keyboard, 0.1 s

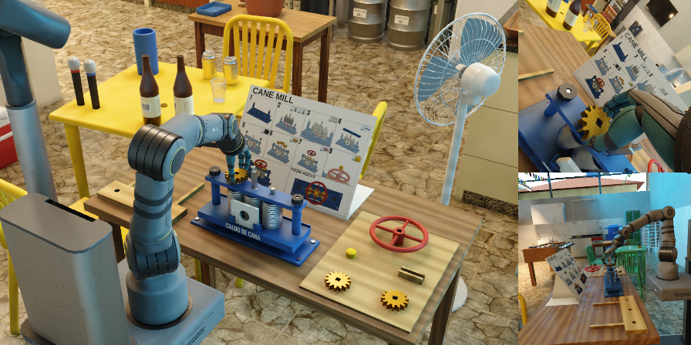R -59 819 1334, -1 100 0, 41 1 91, 45, tips 13 10 105, 18 67 105, 4 67 105. Base. Camera 985, 0 52 85, 100 0 0

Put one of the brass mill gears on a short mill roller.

> f2 x15
